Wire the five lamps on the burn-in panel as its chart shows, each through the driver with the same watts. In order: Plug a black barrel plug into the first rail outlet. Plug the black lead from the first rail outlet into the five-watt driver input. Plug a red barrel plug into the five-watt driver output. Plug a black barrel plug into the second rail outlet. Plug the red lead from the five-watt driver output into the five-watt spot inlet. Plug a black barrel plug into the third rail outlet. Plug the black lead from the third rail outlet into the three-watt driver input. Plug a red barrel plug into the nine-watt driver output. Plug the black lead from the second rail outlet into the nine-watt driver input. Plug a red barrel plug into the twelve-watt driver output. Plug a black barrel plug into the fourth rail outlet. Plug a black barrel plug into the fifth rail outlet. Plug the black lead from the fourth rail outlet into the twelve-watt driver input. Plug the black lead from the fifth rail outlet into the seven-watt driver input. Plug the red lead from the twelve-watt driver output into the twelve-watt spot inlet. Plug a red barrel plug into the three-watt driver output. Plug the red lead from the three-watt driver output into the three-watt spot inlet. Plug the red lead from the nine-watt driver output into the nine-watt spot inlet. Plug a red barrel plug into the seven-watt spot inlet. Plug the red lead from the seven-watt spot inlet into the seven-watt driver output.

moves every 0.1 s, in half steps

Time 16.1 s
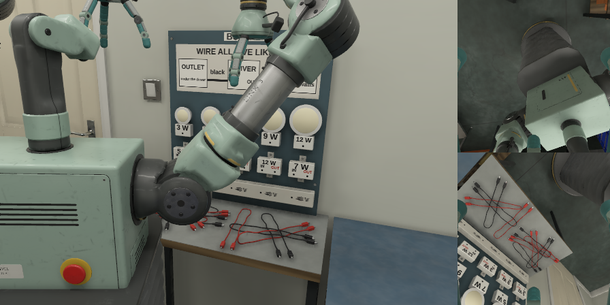C516 R510508449500600500400500498142t500418647i571541647m429541647e534482392 L428489454500600500600500502142t500582647i571459647m429459647e383469416

R498498497 L498498497
B503498495
B510492482
L499500498 B519483465
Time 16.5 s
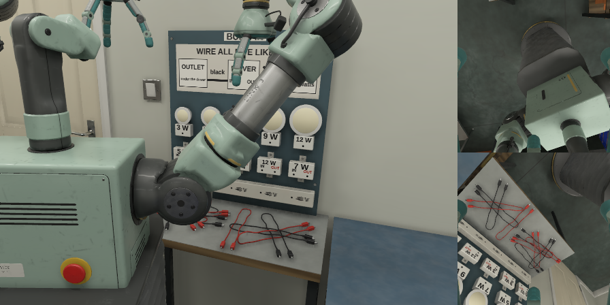C516 R512508448500600500400500500142t500418647i571541647m429541647e536482391 L430489455501600500600499500142t500582647i571459647m429459647e386469418

R506500506 L506502506 B528474449
B534468437
B538464430
B539463429
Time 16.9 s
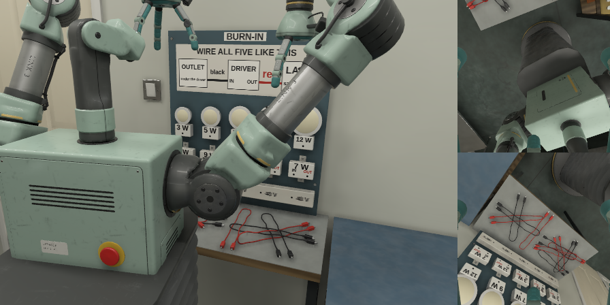C516 R540509446500600500402500519142t500418647i571541647m429541647e549482385 L460490469500600499598500481142t500582647i571459647m429459647e405469437

B537466432
B531471441
B524478454
B516486471
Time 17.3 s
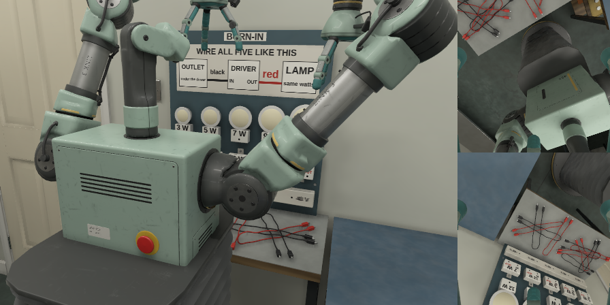C516 R560509438499600500406499534142t500418647i571541647m429541647e561482376 L486489473499600500594500466142t500582647i571459647m429459647e427469452

hold
hold
hold
hold
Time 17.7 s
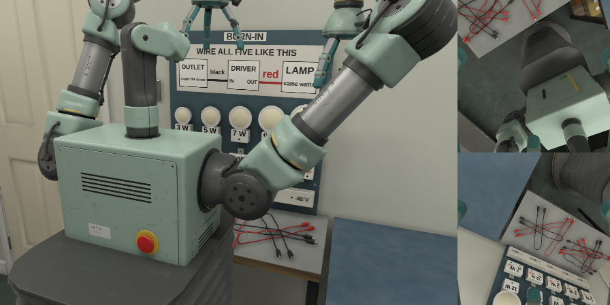C516 R559508438500600500406500535142t500418647i571541647m429541647e562482376 L485489473500600500594500465142t500582647i571459647m429459647e430469454

hold
hold
hold
hold
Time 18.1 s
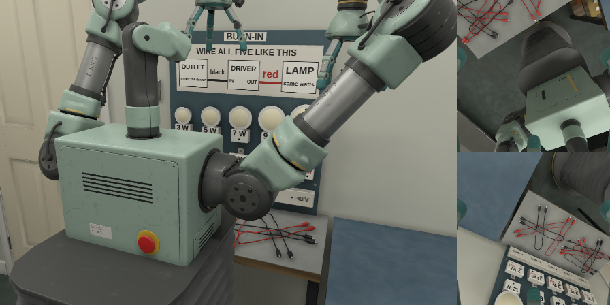C516 R562509438499600500406499535142t500418647i571541647m429541647e562482376 L487490473500600500594500465142t500582647i571459647m429459647e431469454

hold
hold
hold
hold
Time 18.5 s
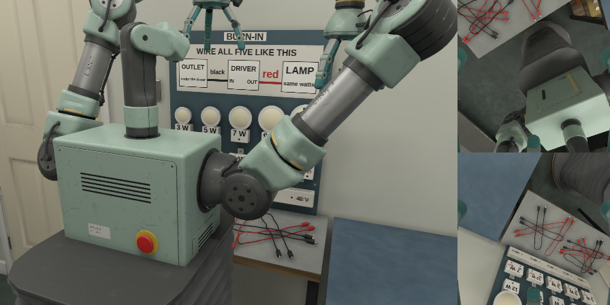C516 R560508438500600500406500535142t500418647i571541647m429541647e562482376 L486489473500600500594500465142t500582647i571459647m429459647e430469454

hold
hold
R496502499 L494502498e502506501
R494512498e500516503 L494514498e502516501
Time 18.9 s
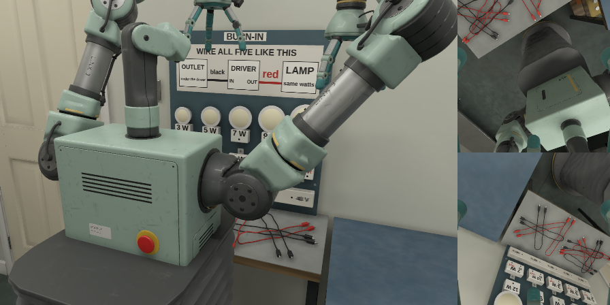C516 R561509438500600500406500535142t500418647i571541647m429541647e562482376 L486489473500600500594500465142t500582647i571459647m429459647e431469454

R494528498e500532503 L494530498e503532502
R497546498e503548502 L497548498e499548507
R497560498e509560502 L497564498e492556517
R498564499e509564502 L497566498e490558515
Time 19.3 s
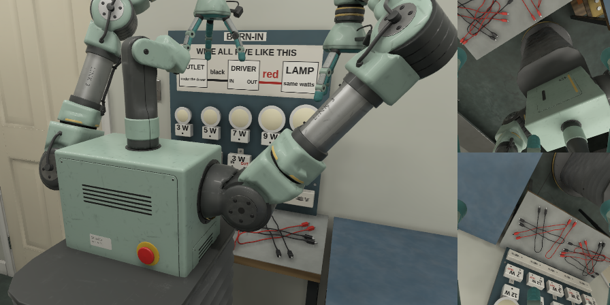C516 R561516438500600500406500535142t500418647i571541647m429541647e563489376 L486497473500600500594500465142t500582647i571459647m429459647e430475455

R496560499e506560502 L494562498e493558512
R496554499e503558502 L494556498e499558504
R494552498e500556503 L494554498e504558501
R497554498e500558503 L497556498e503558502
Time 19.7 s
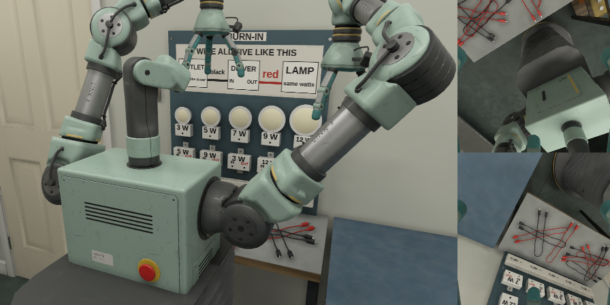C516 R560526438500600500406500535142t500418647i571541647m429541647e564498376 L486507473500600500594500465142t500582647i571459647m429459647e429484456

R498554499e500556503 L497554498e504558501
R498554499e500556503 L497556498e503558502
R496552499e500556503 L496556499e504558501
R496552499e500556503 L496554499e504558498
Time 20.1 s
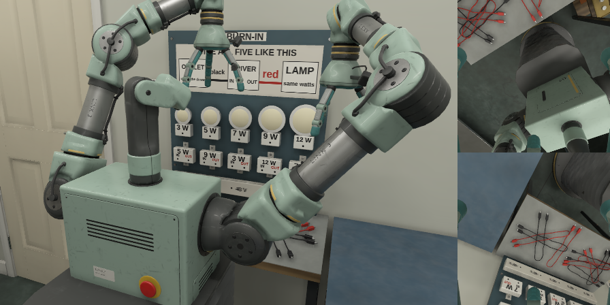C516 R561535438500600500406500535142t500418647i571541647m429541647e564507376 L486516473500600500594500465142t500582647i571459647m429459647e429493456

R496548499e498554503 L496550499e508558496
R497538498e489546504 L497540498e519556482
R497524498e489532504 Le517540485
hold
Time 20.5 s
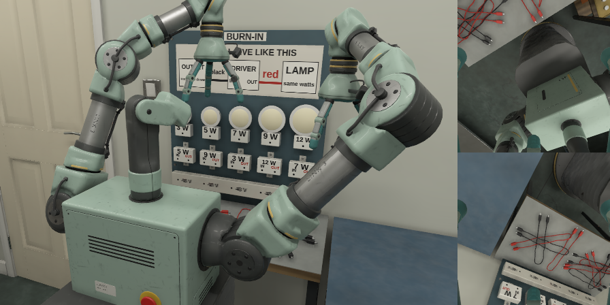C516 R561541438500600500406500535142t500418647i571541647m429541647e562515376 L486522473500600500594500465142t500582647i571459647m429459647e430501454

hold
L496500499
hold
hold
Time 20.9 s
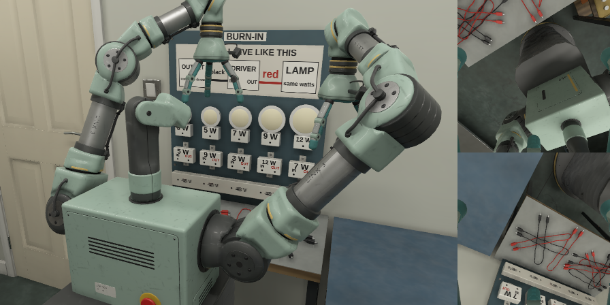C516 R560541438500600500406500535142t500418647i571541647m429541647e562515376 L486522473500600500594500465142t500582647i571459647m429459647e431502454

hold
E505502
E526509
E558519
E589529
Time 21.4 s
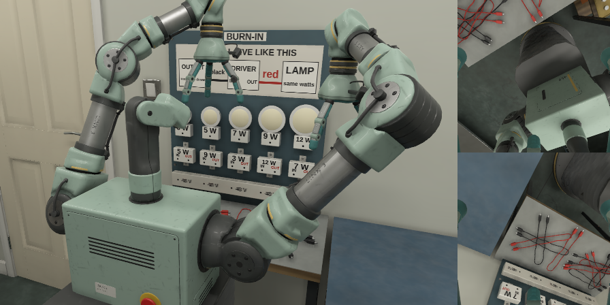C516 R561541438500600500406500535142t500418647i571541647m429541647e562515376 L486522473500600500594500465142t500582647i571459647m429459647e430502454

E605534
E600532
E574524
hold
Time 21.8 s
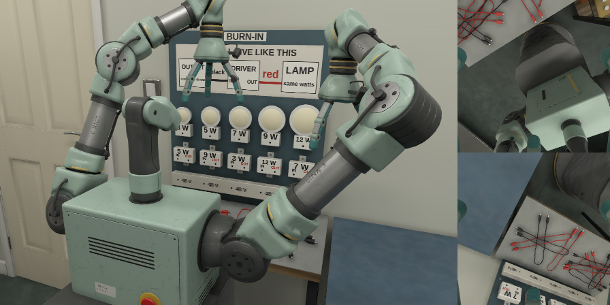C516 R561541438500600500406500535142t500418647i571541647m429541647e562515376 L486522473500600500594500465142t500582647i571459647m429459647e430502454

hold
hold
hold
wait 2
R501498496t500501500i499500500m501500500 Lt500499500i499501500m501500500
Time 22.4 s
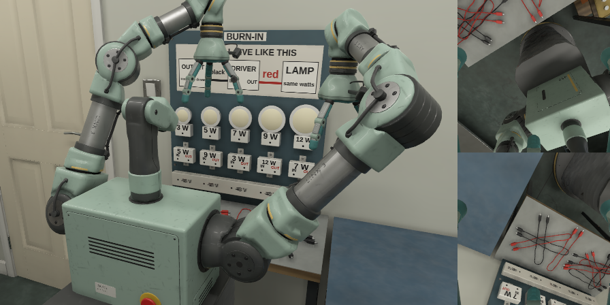C516 R561541438500600500406500535142t500418647i571541647m429541647e562515376 L486522473500600500594500465142t500582647i571459647m429459647e431502454

R520502484504504501500t500509500i492496500m508496500 Lt500491500i492505500m508505500
R542508468510510503500t500512500i490494500m510494500 Lt500488500i490506500m510506500
R569520449515516507500t500511500i491494500m509494500 Lt500489500i490505500m510506500
R587530436517520511500t500507499i491495499m509495499 Lt500492500i491505500m509505500
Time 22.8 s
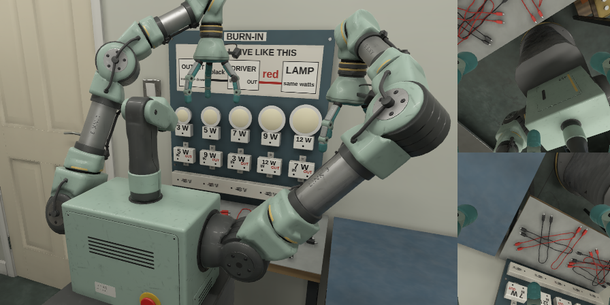C516 R566543434498600504408497538124t500430647i561535647m439535647e565519371 L486522473500600500594500465124t500570647i561465647m439465647e431502454

R600546430517522513500t500506500i491495500m509495500e543574420 Lt500494500i490505500m510505500
R602560429518520515500t500505500i491495500m509495500e538578418 Lt500495500i490506500m510505500
R601574433519518517500t500506500i490494500m510494500e542592423 Lt500495500i491506500m509506500
R597588439519516518500t500507500i490494500m510494500 Lt500493500i490506500m509506500
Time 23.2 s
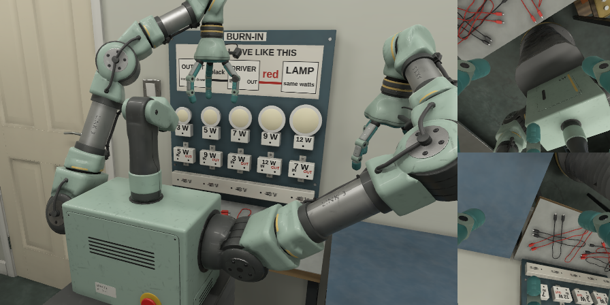C516 R582551424491598515413485548102t500437647i550529647m450529647e571531358 L486522473500600500594500465102t500563647i549472647m451471647e430502454

R590602450518512519500t500508500i490494500m510494500 Lt500492500i490506500m510506500
R583614464516508520500t500508500i490494500m510494500 Lt500492500i490506500m510506500
R570624483514504520500t500508500i490494500m510494500 Lt500492500i490506500m510506500
R558630502511498519500t500508500i490494500m510494500 Lt500492500i489506500m511506500
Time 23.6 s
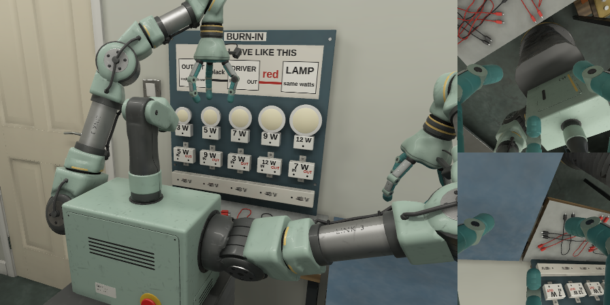C516 R596569417481595526419470550077t500447647i538522647m462522647e580551350 L486522473500600500594500465077t500553647i537479647m462478647e430502454

R545632524511494517500t500509500i489494500m511494500 Lt500492500i489506500m511506500
R533632543510488516500t500512500i489494500m511494500 Lt500489500i489506500m511506500
R518628562507484514500t500512500i489494500m511494500 Lt500488500i489506500m511506500
R505622577507478512500t500512500i489494500m511494500 Lt500487500i489506500m511506500
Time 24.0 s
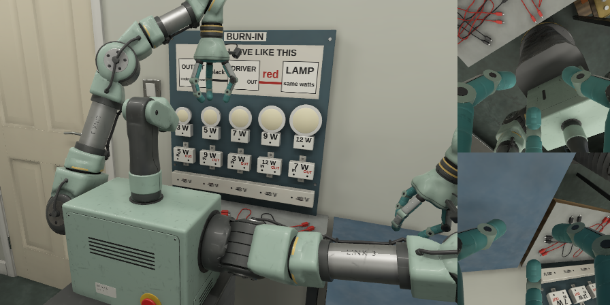C516 R602590423470591530420459544048t500461647i525514647m475515647e588569352 L486522473500600500594500465049t500540647i525486647m475486647e430502454

R491610593505476509500t500512500i495497500m505497500 Lt500487499i495503499m505503499
R480600603506472504500t500513500i495497500m505497500 Lt500487499i496502499m504503499
R471586613504470499500i498499499m502499499 Lt500493499m502501499
R462574618502466495500t500508497i487492494m513492494e541588617 Lt500493498i487507495m513507495
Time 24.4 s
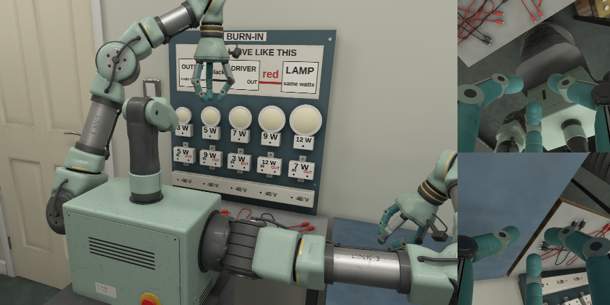C516 R601605436463589528417455533029t500474647i518511647m482511647e594581363 L486522473500600500594500465030t500526646i518489646m481489646e430502454

R452558626503464490500t500503500i499499500m501499500e532584635 Lt500498500i499501500m501501500e506502498
R445546631503460486500t500506498i494496497m506496497 Lt500497501
R438532633503458478500t500514494i486492492m513492492
R433518633500456472500t500500501i504503502m496503502 Lt500495498i494504497m507504497
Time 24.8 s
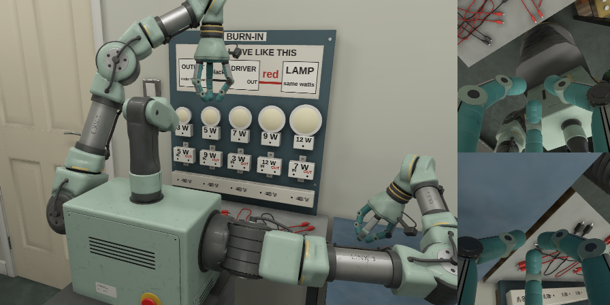C516 R593616458463591521409460512007t500485644i509505642m491505642e599593385 L486522473500600500594500465023t500521646i516491646m484491646e430502454

R433502631500456464500 Lt500485492i480511488m520511488
R435490626499456458500 Lt500500501i502499501m498498501
R442476615499458451500e483450634
R450464603500460449500i502501500e476428615
